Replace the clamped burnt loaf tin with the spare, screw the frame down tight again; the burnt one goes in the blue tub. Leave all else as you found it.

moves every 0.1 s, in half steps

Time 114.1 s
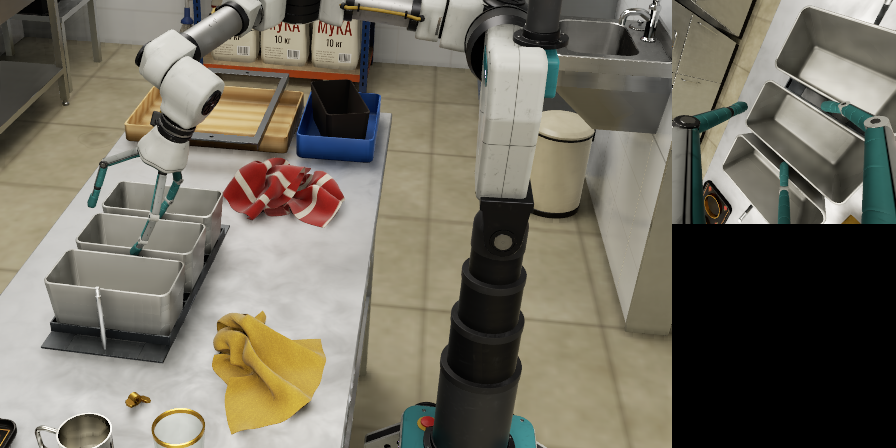C531 R420700580455589507588545487126t500431699i560535700m440535700e490618654

R502450496
R502458496
hold
hold
hold
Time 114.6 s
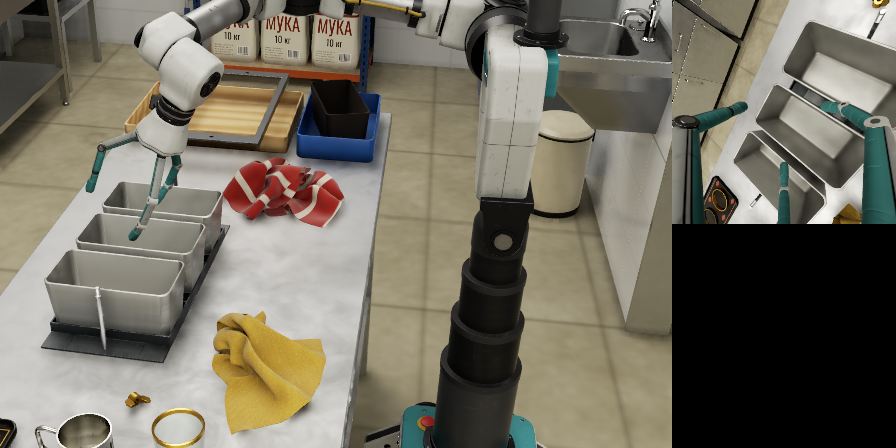C531 R420693580455589507588545487125t500431699i560534700m440535700e491615655

hold
R504476509499500498500t500497500i502501500m498501500
R507460526t500492500i507504500m494503500
R513460568500500496500t500487500i512507500m489506500
R523476609500500493500t500484500i514508500m486508500
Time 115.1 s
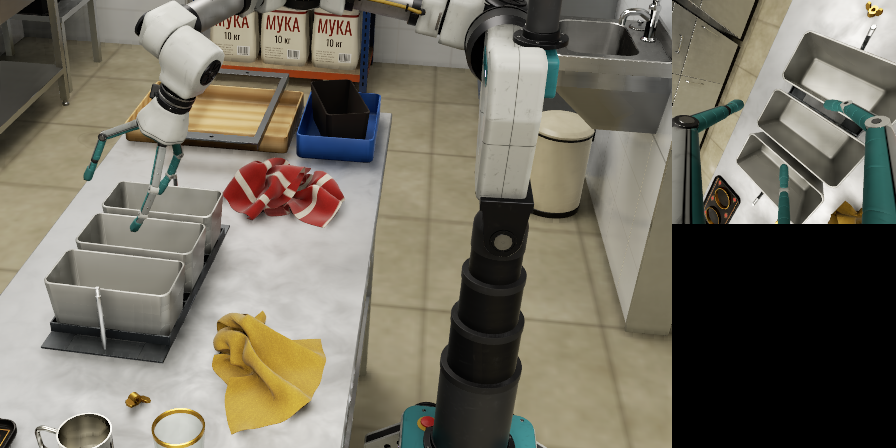C531 R420689584456590506589544487142t500422700i567539700m433538700e492613659

R527490642499500491500i510506500
R531496659498500489500e543494641
R533496662498500489500t500499500e553498642
R534496664500500488500
R534498664500498488500
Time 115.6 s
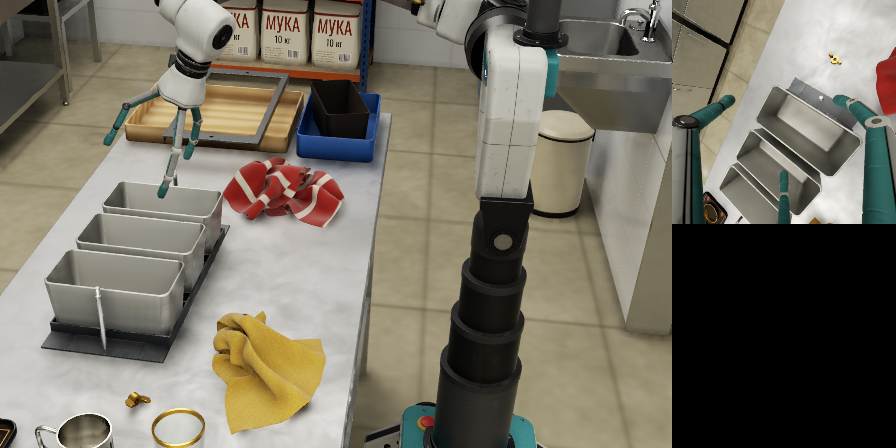C531 R426688616462592505591538487165t500411700i577545700m423544700e500611687

R534498664500498488500
R534498664500500488500
R534498664500500488500
R532498665501500490500e585514598
R532496665501500490500e586516590
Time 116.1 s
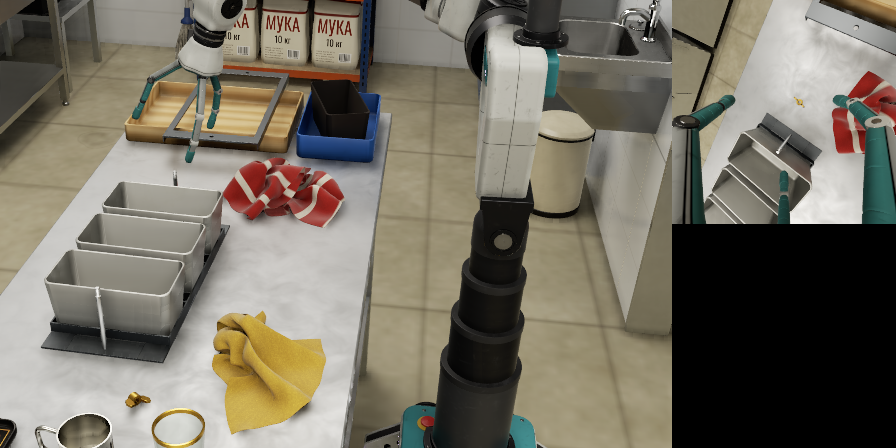C531 R433688650469595504594531487165t500411700i577545700m423544700e516615712

R534496664501500490500e588514581
R534496664500500488500e584518572
R531496663498498489500e584516565
R531496663499498491500
R532498665499500491500
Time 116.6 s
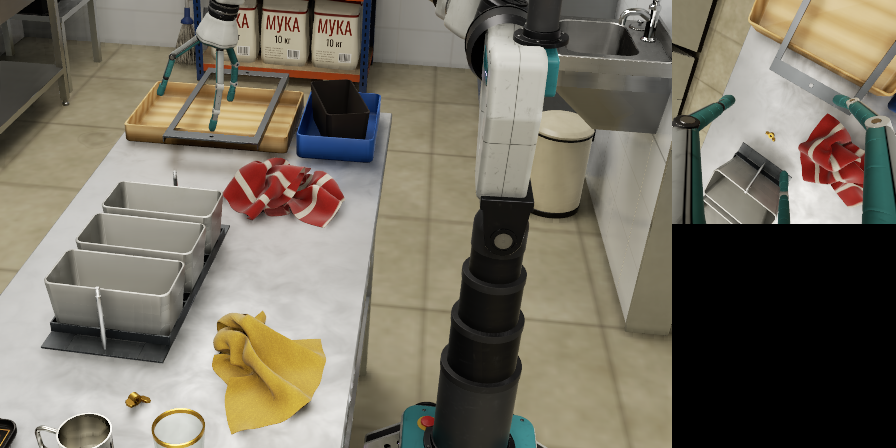C531 R439688684476597503596524488165t500411700i577545700m423544700e534617727

R532498665501500490500
R532498665501500490500
R532496665501500490500
R534496664499500491500
R534500664499500491500e533506514
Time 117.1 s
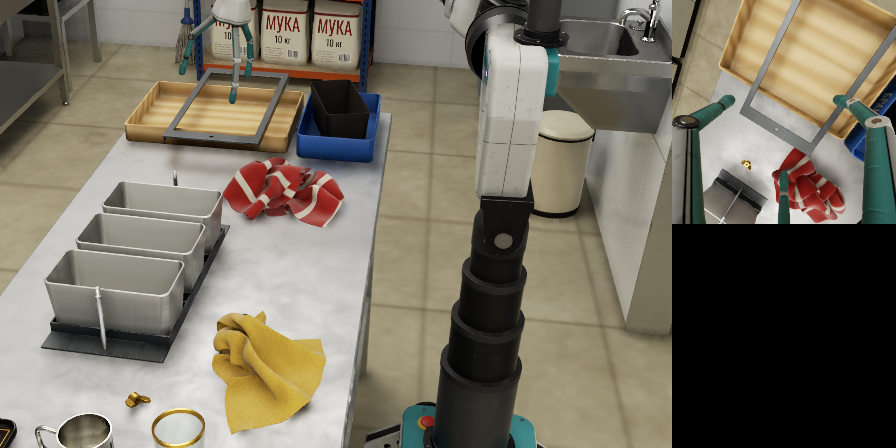C531 R446688719483598502598518488165t500411700i577545700m423544700e546621734

R534514659501498490500
R530534650501498490500
R524568618501500490500
R517598582501500490500
R511598547500500493500
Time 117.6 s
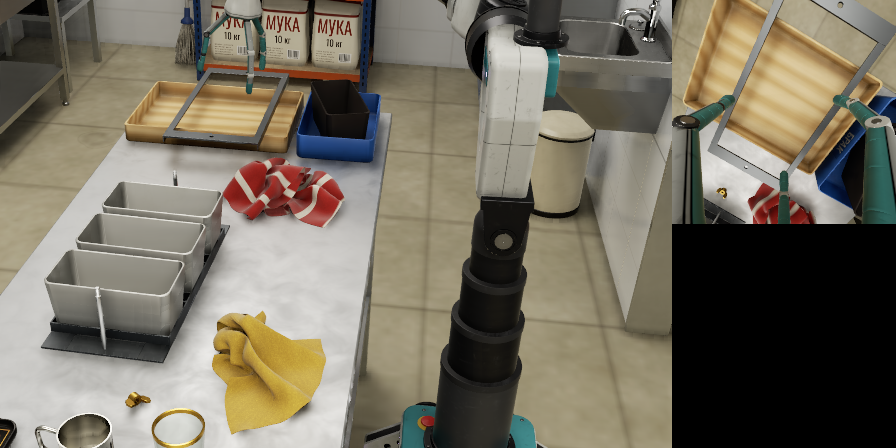C531 R451698747490599501599510488165t500411700i577545700m423544700e548624735

R507582526501500494500
R506550513
hold
hold
hold
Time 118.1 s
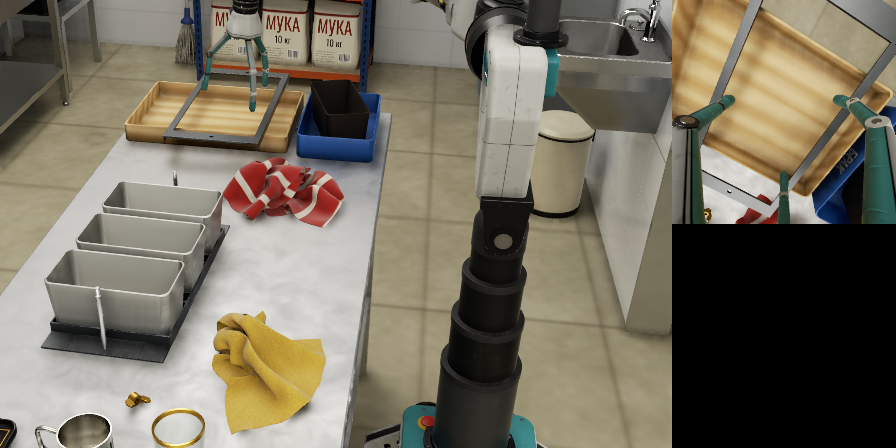C531 R452709751493600501599507488165t500411700i577545700m423544700e546628734

hold
hold
hold
R501496497
hold
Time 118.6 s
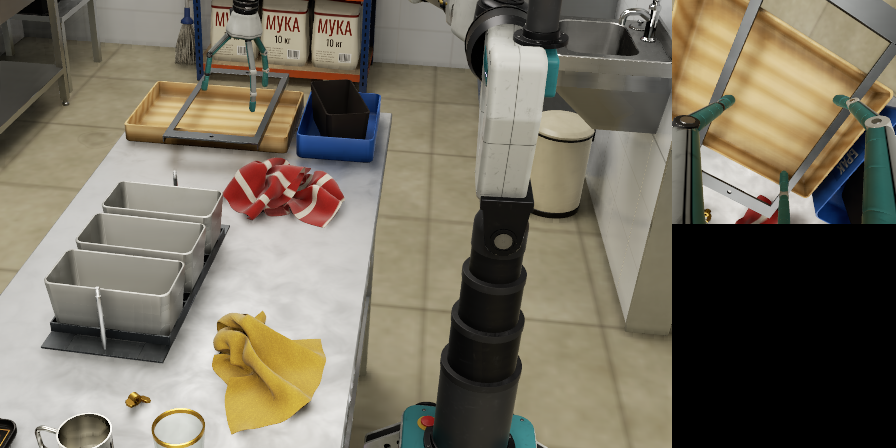C531 R452710751492600501599508488165t500411700i577545700m423544700e546628734

hold
hold
R502496496
hold
hold
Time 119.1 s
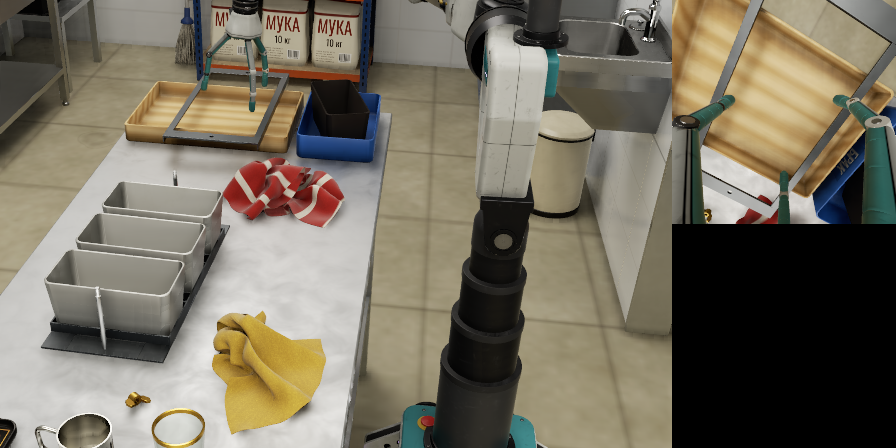C531 R452709750492600501599508488165t500411700i577545700m423544700e546628734

R502512499
R502530499
R502546499
R502550499
R501546497
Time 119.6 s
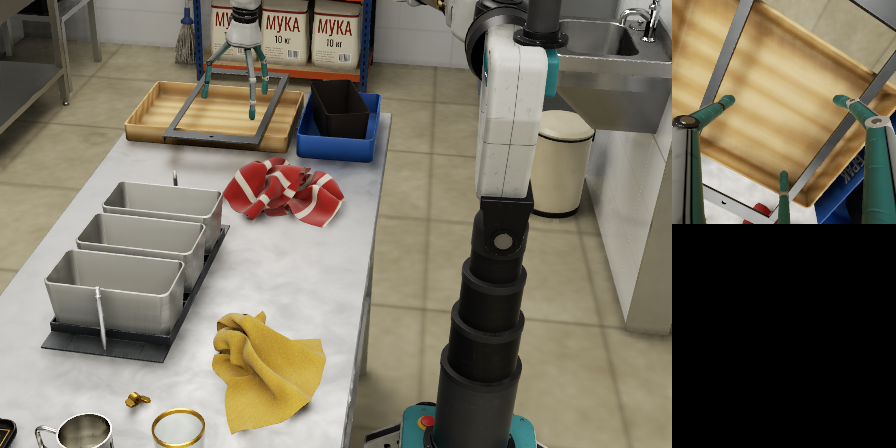C531 R452716751493600501599507488165t500411700i577545700m423544700e545631734

R502540496
R502526496
hold
hold
hold
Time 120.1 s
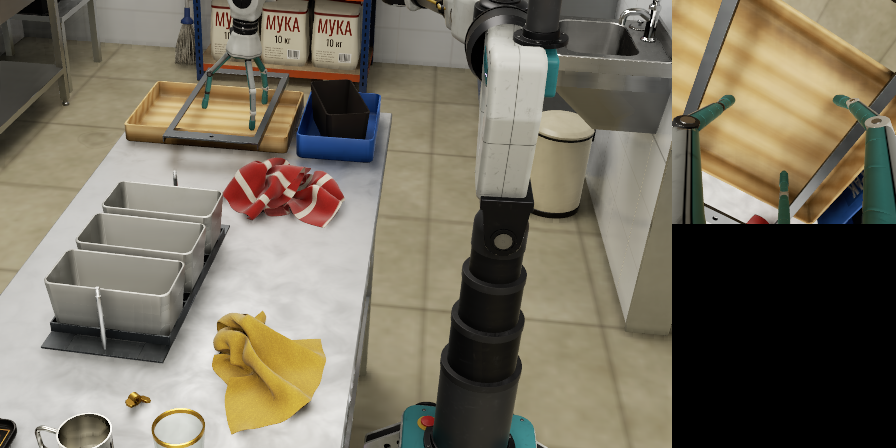C531 R452722751492600501599508488165t500411700i577545700m423544700e544633733

hold
Rt500485496i513507496m487507496
Rt500475491i522512491m478513491
Rt500472488i524514488m476514488
Rt500476488i522513487m478513487
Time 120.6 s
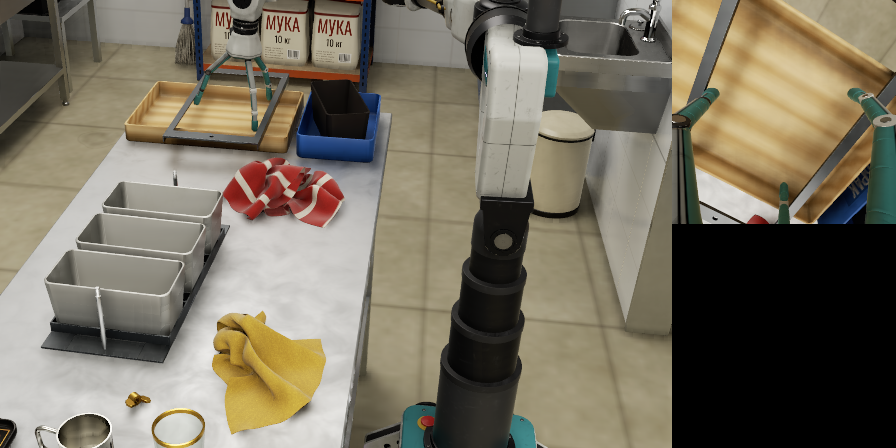C531 R452722751492600501599508488175t500387691i598556691m403556692e544633733

Rt500481489i516510489m483510489
Rt500477485i512507492m488507492
Rt500477485i513511489m487511489
Ri514515486m485516485
Ri513520484m487520484
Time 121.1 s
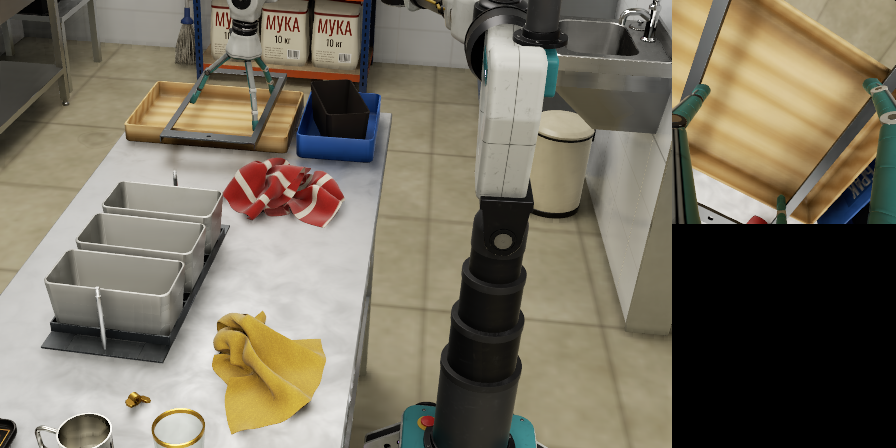C531 R452722751493600501599507488175t500381688i612559685m388559684e544633733

Rt500477485i511523484m489523483
Ri510524483m489524482
Rt500474483i510524483m490524483
hold
hold
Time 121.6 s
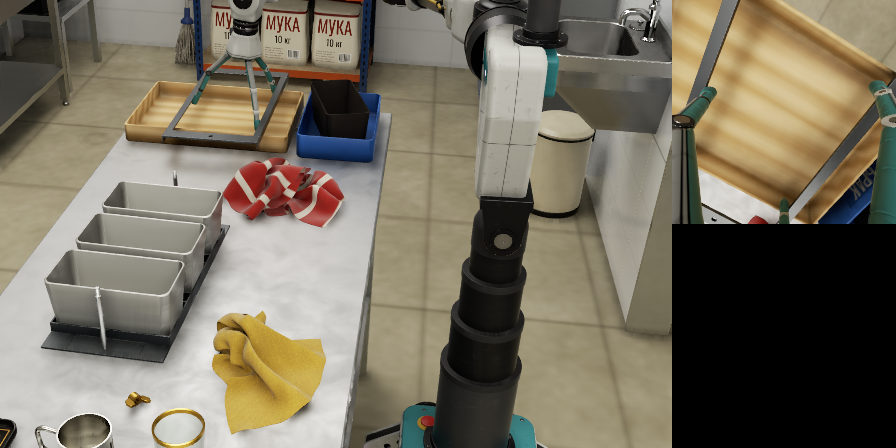C531 R451722751491600501599509488175t500387693i612566683m386567682e545633734

hold
hold
R508494497
hold
hold
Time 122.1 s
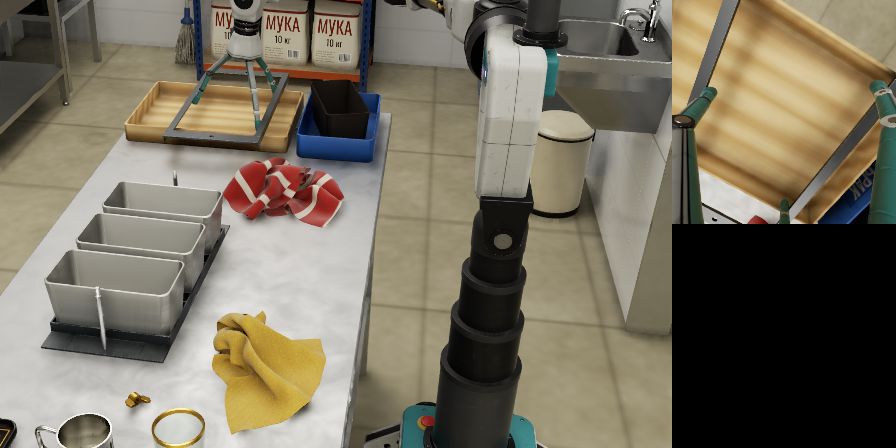C531 R452722751491600501599509488175t500388693i613566682m386567682e546633734

hold
hold
R503468498
R504436495
R502394492
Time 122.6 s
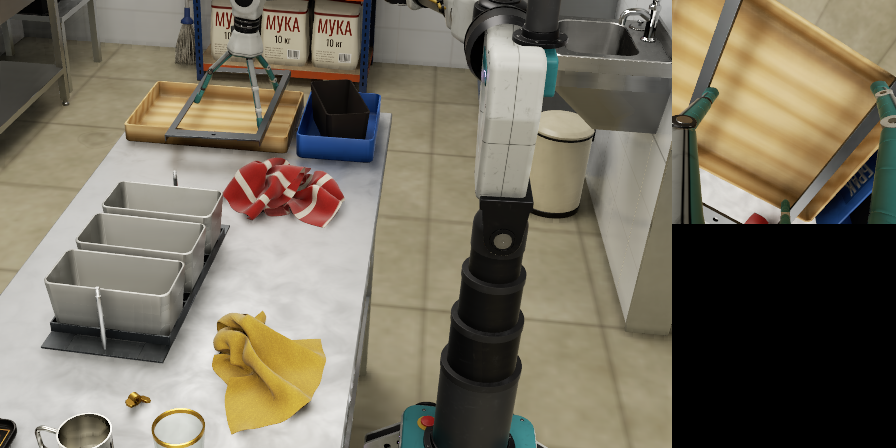C531 R452719751492600501599508488175t500389694i613568682m386569681e546632734

R500366478e497454499
R496362446e501450497
R491380408
R485418369501500502500
R482452347
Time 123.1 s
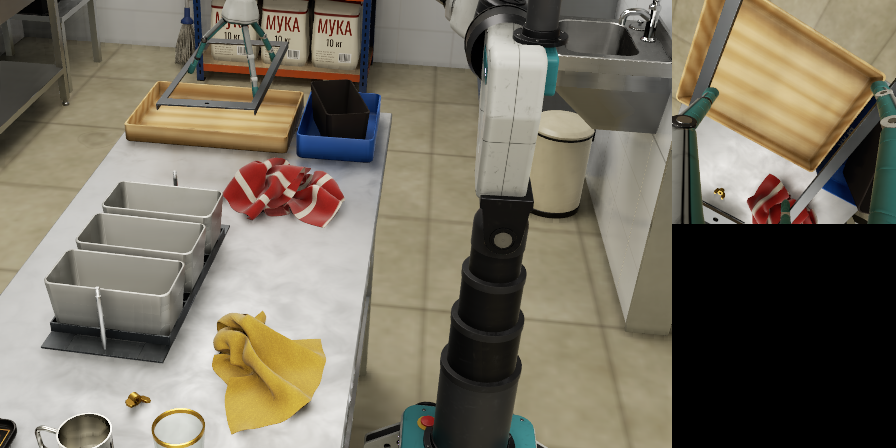C531 R450697739492600501599508488175t500389694i613568682m386569681e546623734

R483478337
R483488333498500501500
R481492331e455490474
R483492333e447488470
R483490333498500501500e441488464
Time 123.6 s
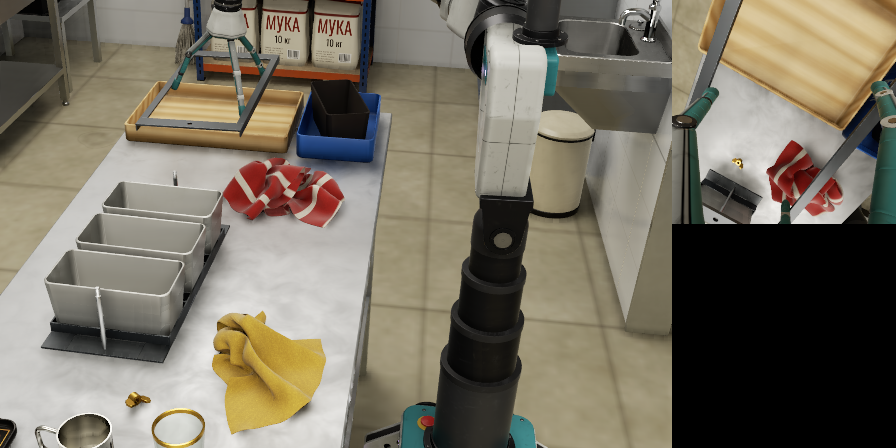C531 R446695706492600502599508487175t500389694i613568682m386569681e538620729

R484492332e435494459
R481492331e430490450
R481492331499500503500
R483492333
R483492333
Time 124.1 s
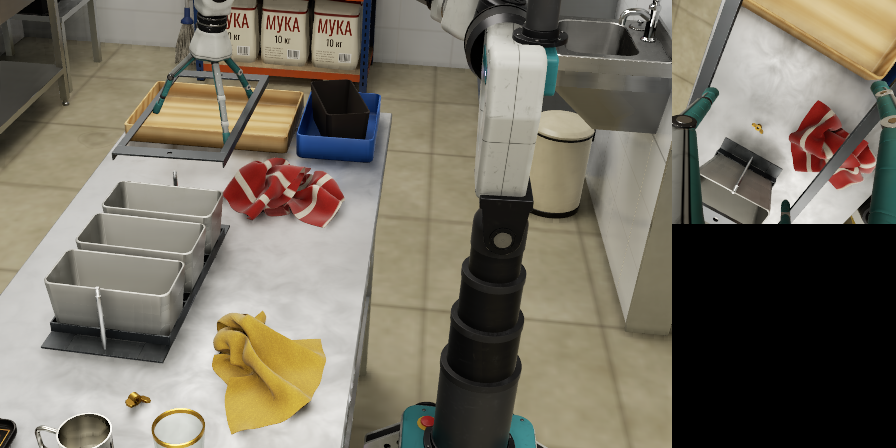C531 R442695672492600502599508487175t500389694i613568682m386569681e523618718

R483492333497500502500
R483492333
R483490333e426492407
R483490333499500503500
R483492333
